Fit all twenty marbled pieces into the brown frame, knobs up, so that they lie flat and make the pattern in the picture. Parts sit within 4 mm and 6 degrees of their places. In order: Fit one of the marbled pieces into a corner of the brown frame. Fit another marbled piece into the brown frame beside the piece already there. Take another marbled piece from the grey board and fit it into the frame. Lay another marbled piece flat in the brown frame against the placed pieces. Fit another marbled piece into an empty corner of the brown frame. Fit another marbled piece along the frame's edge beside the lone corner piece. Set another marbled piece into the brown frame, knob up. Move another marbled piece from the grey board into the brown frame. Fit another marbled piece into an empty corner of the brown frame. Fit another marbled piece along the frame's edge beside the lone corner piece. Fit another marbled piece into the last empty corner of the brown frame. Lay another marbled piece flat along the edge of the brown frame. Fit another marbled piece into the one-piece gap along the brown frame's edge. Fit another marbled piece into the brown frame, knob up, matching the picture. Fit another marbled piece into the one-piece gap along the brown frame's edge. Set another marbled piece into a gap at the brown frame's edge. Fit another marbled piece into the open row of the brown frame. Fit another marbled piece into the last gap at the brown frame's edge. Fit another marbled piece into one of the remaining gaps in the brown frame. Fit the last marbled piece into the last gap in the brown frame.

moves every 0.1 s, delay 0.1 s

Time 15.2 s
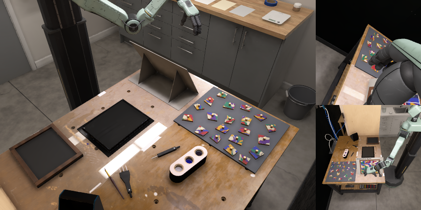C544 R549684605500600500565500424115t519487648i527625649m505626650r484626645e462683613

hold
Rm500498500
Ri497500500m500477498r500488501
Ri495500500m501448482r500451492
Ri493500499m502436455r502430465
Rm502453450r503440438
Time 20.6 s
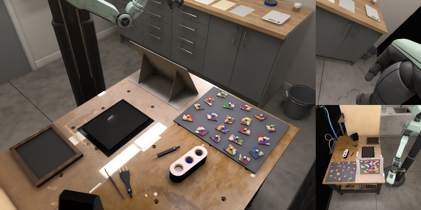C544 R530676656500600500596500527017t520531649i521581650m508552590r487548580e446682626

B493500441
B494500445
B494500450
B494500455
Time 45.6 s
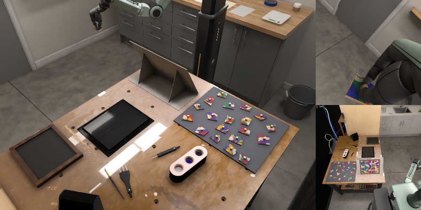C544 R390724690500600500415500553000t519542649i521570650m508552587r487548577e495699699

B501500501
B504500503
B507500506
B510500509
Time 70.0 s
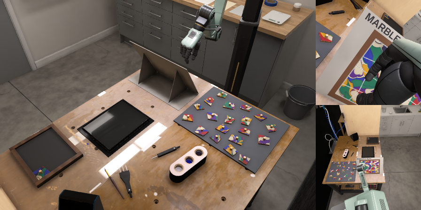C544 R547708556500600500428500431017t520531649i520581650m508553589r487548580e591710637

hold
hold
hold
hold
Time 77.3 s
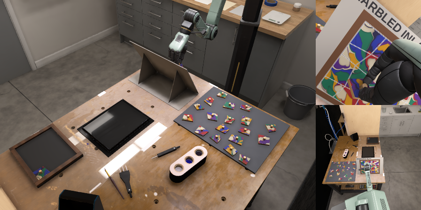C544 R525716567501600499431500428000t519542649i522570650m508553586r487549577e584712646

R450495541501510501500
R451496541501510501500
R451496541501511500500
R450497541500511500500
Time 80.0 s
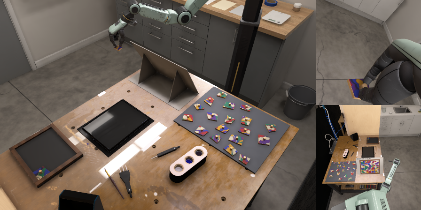C544 R434724624500600500403500476000t519543649i522570650m508553586r487549577e541691659

B515500489
B527500481
B537499474
R496502503 B545499467
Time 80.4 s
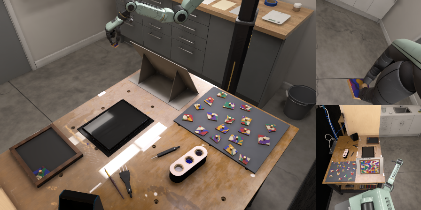C544 R422724638500600501402500481000t519543649i522570650m508553586r487549577e530691669

R498501503 B550498464
B554498462
B555498462
B554498462
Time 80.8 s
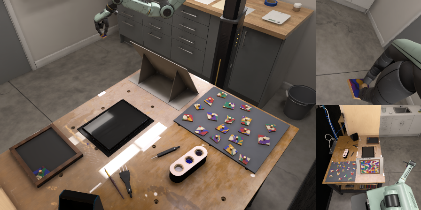C544 R397724673500600500400500493000t519543649i522570650m508553586r487549577e509691690

B550498464
B543499469
B535499475
B525499482
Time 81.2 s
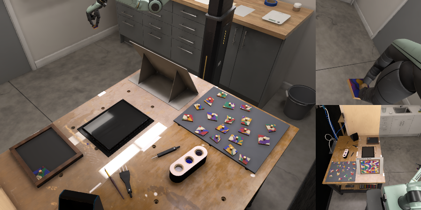C544 R380724705500600500400500503000t519543649i522570650m508553586r487549577e493691710

R502498497 B514500491
hold
B502500502
B505500505
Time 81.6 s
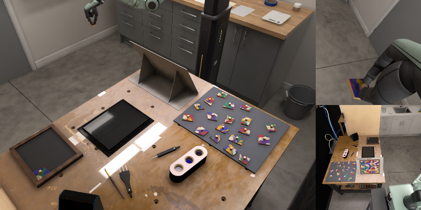C544 R377724709500600500400500504000t519543649i522570650m508553586r487549577e490691713

B509500508
B512500511
B516500515
B519500518
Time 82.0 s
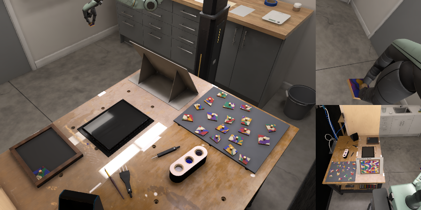C544 R373724706500600500400500501000t519543649i522570650m508553586r487549577e486691714

B521500521
R500500499 B524500524
B528501527
B531501530
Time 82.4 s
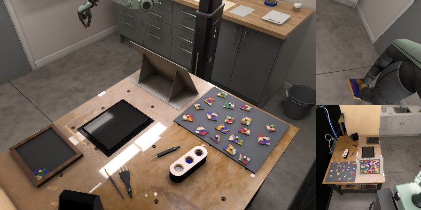C544 R365724697500600500400500494000t519543649i522570650m508553586r487549577e476691713

B533501531
B536501533
B539501537
B541501539
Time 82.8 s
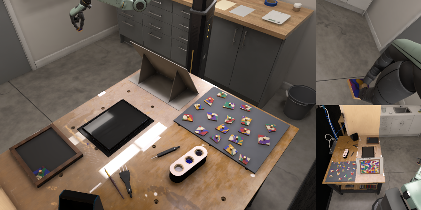C544 R353724683500600500401500483000t519543649i522570650m508553586r487549577e462691711

B543502542
B546502544
B549502544
B551502546
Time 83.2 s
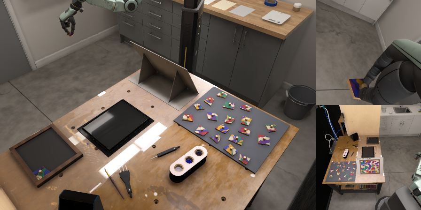C544 R340724664500600500405500470000t519543649i522570650m508553586r487549577e445691707

B552502550
R500500499 B554503551
B556503553
B558503553
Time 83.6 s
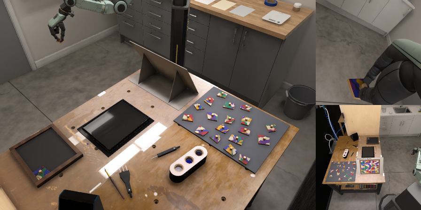C544 R329724639500600500411500455000t519543649i522570650m508553586r487549577e426691698

B560503555
B561503557
B562504558
B563504559
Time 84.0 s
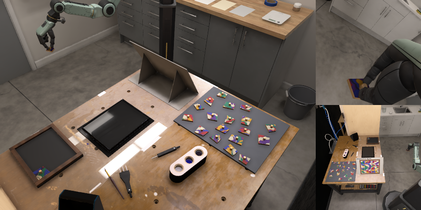C544 R321724610500600500420500440000t519543649i522570650m508553586r487549577e406691685

B564504558
B565504559
B566504560
B566504561
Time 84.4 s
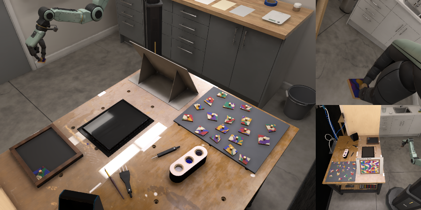C544 R318724579500600500433500426000t519543649i522570650m508553586r487549577e387691668

B566504562
B566504562
B567504562
B567504561
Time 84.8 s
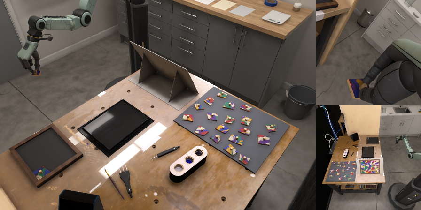C544 R322724545500600500449500414000t519543649i522570650m508553586r487549577e372691647

B566504561
B566504561
B565504561
B564504560
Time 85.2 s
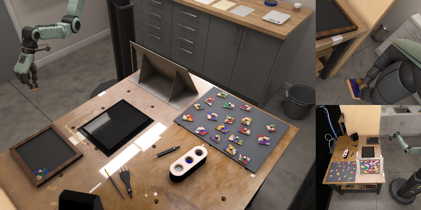C544 R332724514500600500467500406000t519543649i522570650m508553586r487549577e361691623

R501500500 B563504559
B562504557
B562504556
B561504555
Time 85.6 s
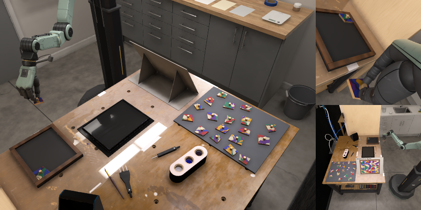C544 R347724487500600500485500401000t519543649i522570650m508553586r487549577e355691599

B558504553
B557504552
B555504550
B553503547
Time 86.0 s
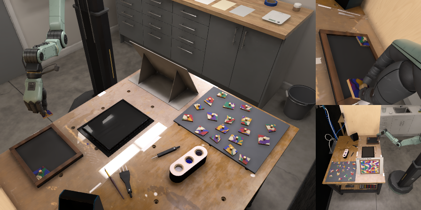C544 R366724464500600500502500400000t519543649i522570650m508553586r487549577e355691577

R500500500 B552503544
B550503543
B547502541
B544502537
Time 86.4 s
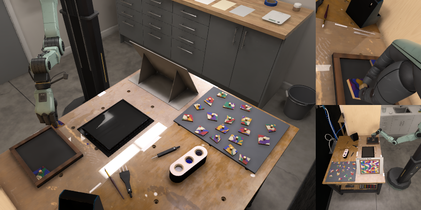C544 R384724447500600500517500401000t519543649i522570650m508553586r487549577e357691557

R500499501 B542502536
B540502534
B537501531
B534501528
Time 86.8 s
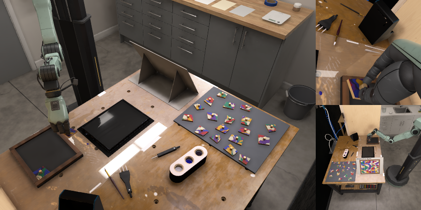C544 R401724436500600500529500404000t519543649i522570650m508553586r487549577e360691542

B532501526
R500499501 B529501523
B526501520
B523500518
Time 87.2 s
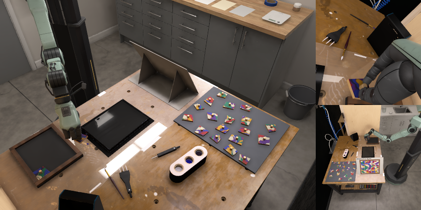C544 R414724429500600500537500407000t519543649i522570650m508553586r487549577e364691531

R499499500 B520500515
B517500514
B514500512
R500500501 B511500510
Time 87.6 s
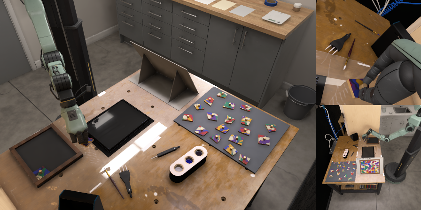C544 R420724425500600500541500409000t519543649i522570650m508553586r487549577e366691524

B508500508
B505500506
hold
hold
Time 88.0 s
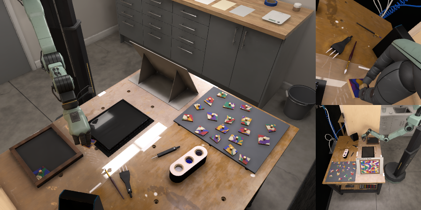C544 R422724424500600500542500409000t519543649i522570650m508553586r487549577e367691522

R498499500 B500500500
R488501496500502500500
R476503490500504500500
R461505486500506500500
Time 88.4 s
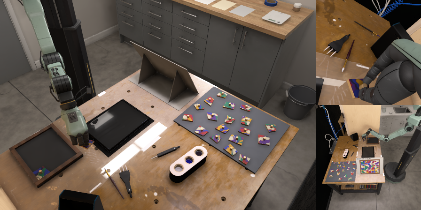C544 R417725422500600500539500408000t519543649i522570650m508553586r487549577e365692522

R450506484500508500500
R445507484500508500500
R445508486500508500500
R444511488500509500500
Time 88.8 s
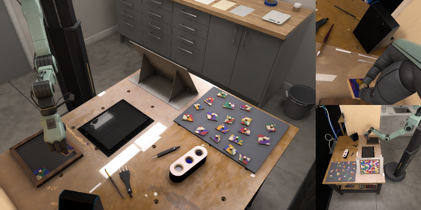C544 R394728415500600500528500404000t519543649i522570650m508553586r487549577e355695521

R444512489500509500500
R445514492500508501500
R448517494500508501500
R456521496499507501500
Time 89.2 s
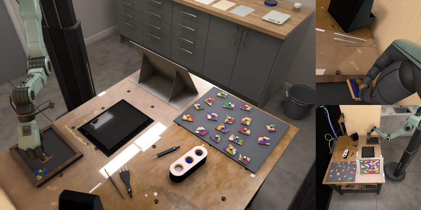C544 R369734411500600500515500401000t519543649i522570650m508553586r487549577e345698522

R467524498499505501500
R483524500500503500500
R495520500
R500512500
